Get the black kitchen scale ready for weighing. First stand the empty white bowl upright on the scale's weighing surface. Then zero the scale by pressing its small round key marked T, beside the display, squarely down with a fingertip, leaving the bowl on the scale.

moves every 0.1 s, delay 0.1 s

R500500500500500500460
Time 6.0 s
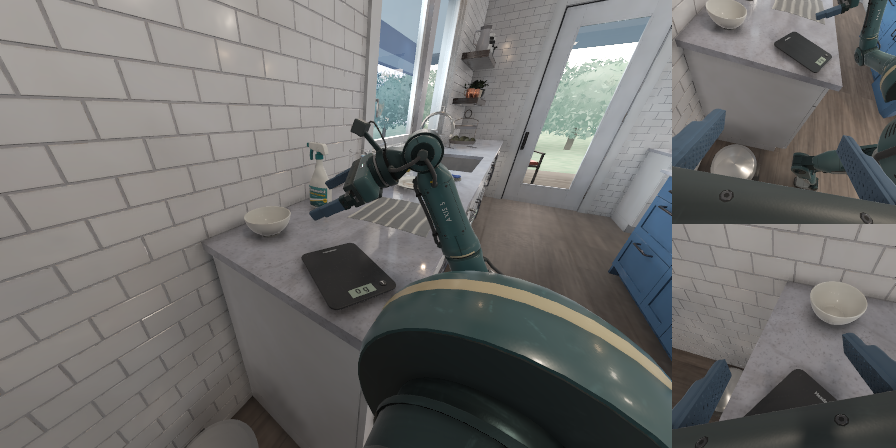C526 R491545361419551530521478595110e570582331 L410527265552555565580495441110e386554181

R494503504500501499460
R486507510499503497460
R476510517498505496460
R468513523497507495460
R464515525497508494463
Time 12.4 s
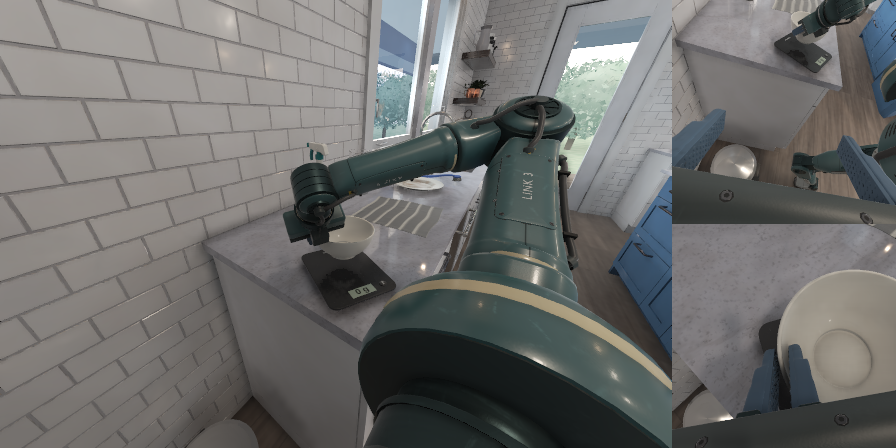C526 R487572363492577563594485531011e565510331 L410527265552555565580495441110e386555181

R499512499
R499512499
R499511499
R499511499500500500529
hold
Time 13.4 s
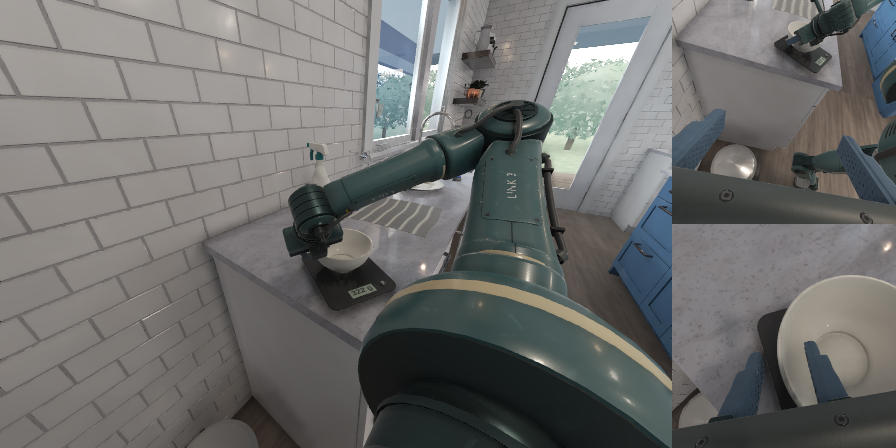C526 R487580362493577563594484530040e561511334 L410527265552555565580495441110e386555181

hold
hold
hold
hold
R500501500
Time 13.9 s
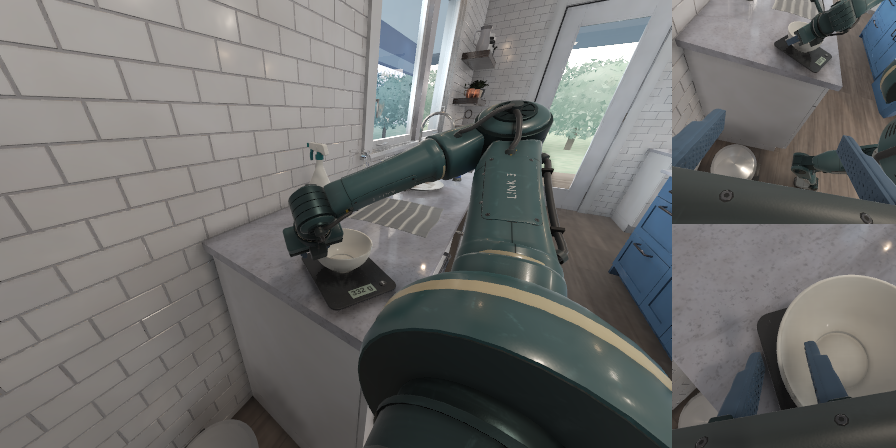C526 R487580362493577563594484530040e561511334 L410527265552555565580495441110e386555181

R500502500
hold
hold
hold
R500487495
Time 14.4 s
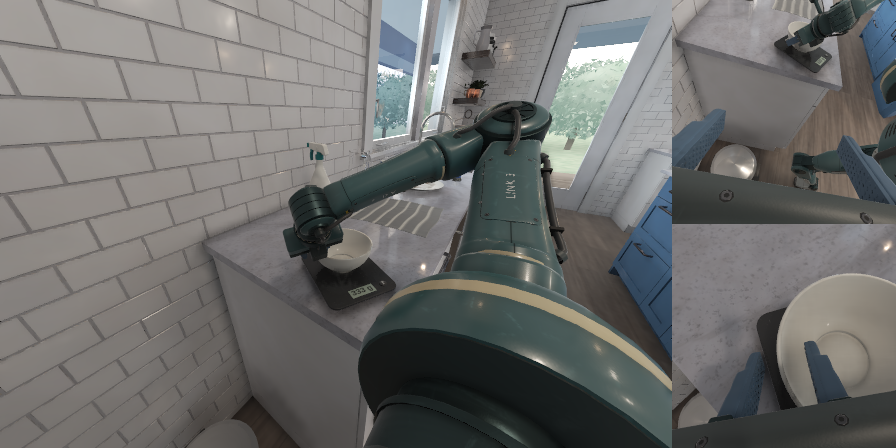C526 R487580362493577563594484530040e561512334 L410527265552555565580495441110e386555181

R502475490499500500500
R510470486496500499500
R519472485492500499460
R529485488487500499500
R536499491483500498500e536530489
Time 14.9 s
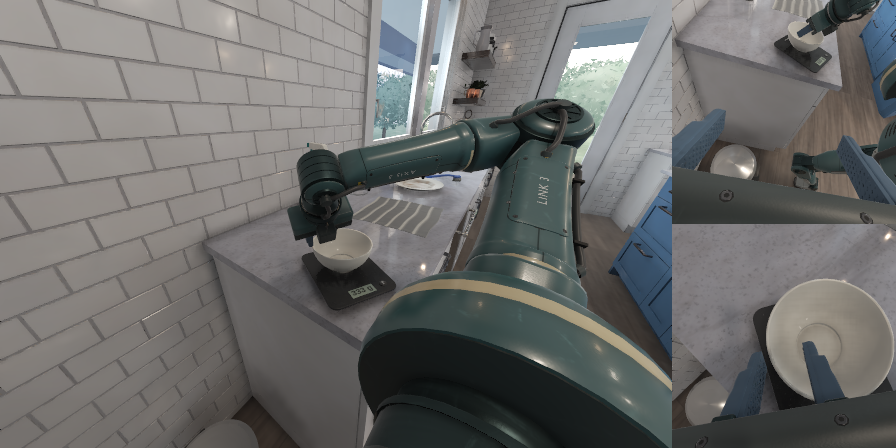C526 R493567356493582557594486532033e569511329 L410527265552555565580495441110e386555181

R538507492481500497500e532524485
R538507492481501497500e527511479
R538506492482501498500
R538505493482500498500
R537504493482500498500
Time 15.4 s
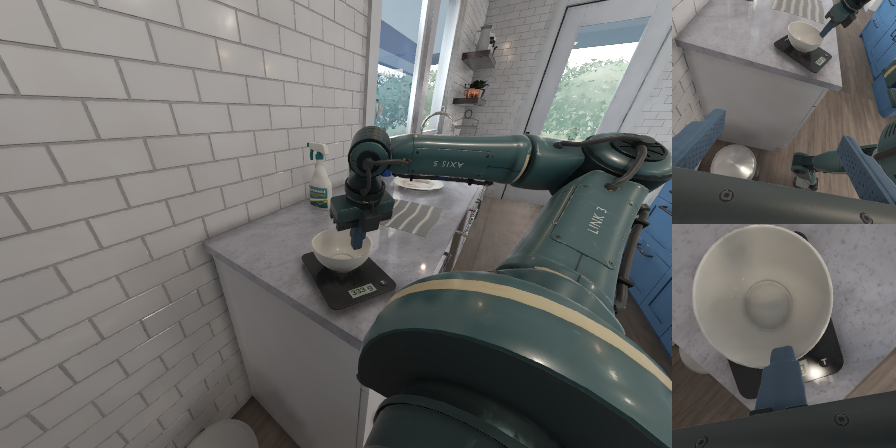C526 R513570352496596526593494535000e586521319 L410527265552555565580495441110e386554181

R535504492482500498500
R528503493486500498500
R520502496490500498500
R510501498
R503500500
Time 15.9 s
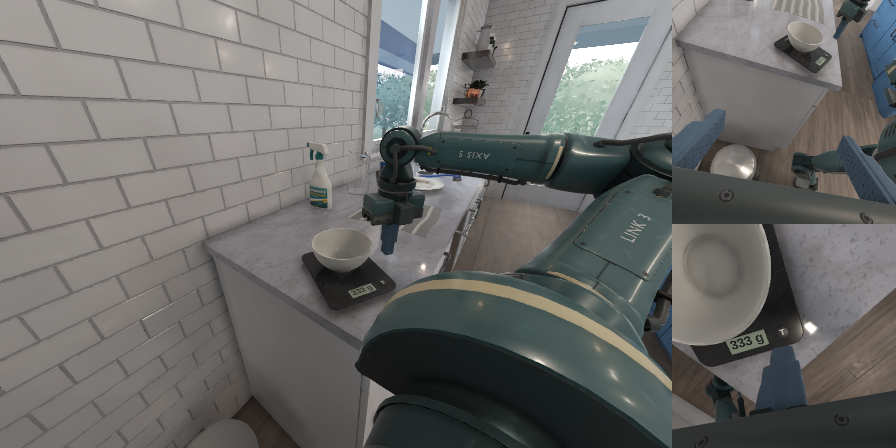C526 R528571349499600500593500536000e592520310 L410527265552555565580495441110e386554181

hold
R500500500
R500502500
R499511499
R499522499
R498531498
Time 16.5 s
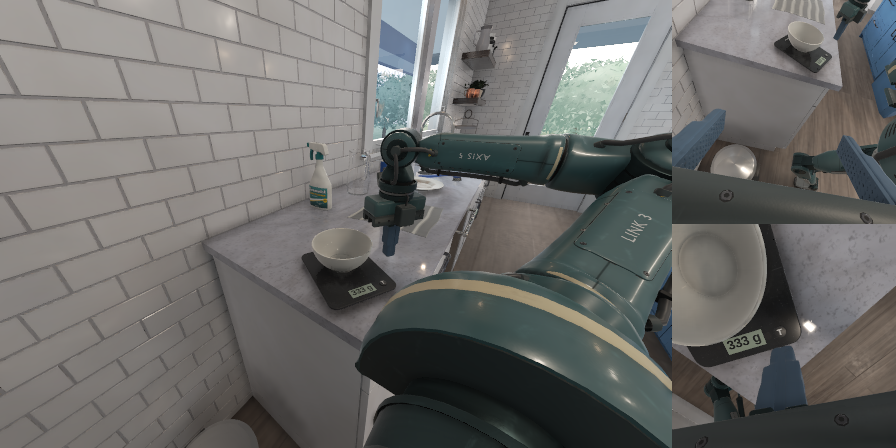C526 R528573349500600500593500536000e592520310 L410527265552555565580495441110e386554181

R498534498
R499528499
R499519499
R499513499
R499510500
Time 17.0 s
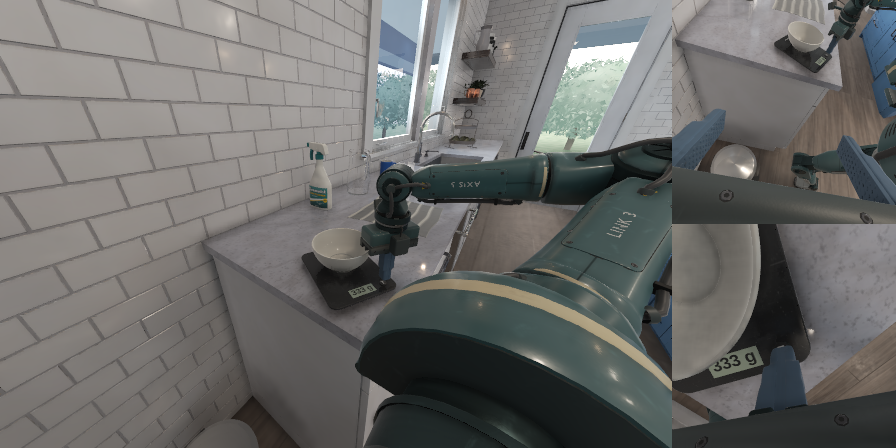C526 R527588348500600500593500536000e592521311 L410527265552555565580495441110e386554181

R500509500
R500508500
R500505500
hold
hold
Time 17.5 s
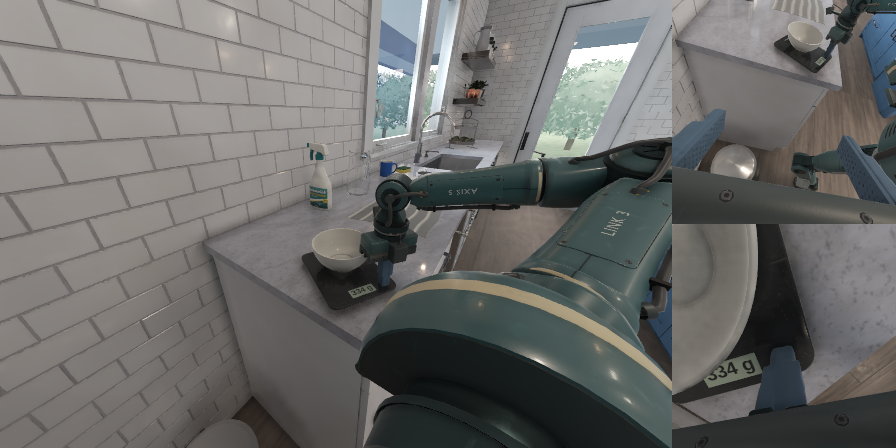C526 R527592348500600501593500536000e592521312 L410527265552555565580495441110e386554181

R500491500
R500476500
R500460500
R500451499501500500540e502498495
R502453501505500500540e503498493
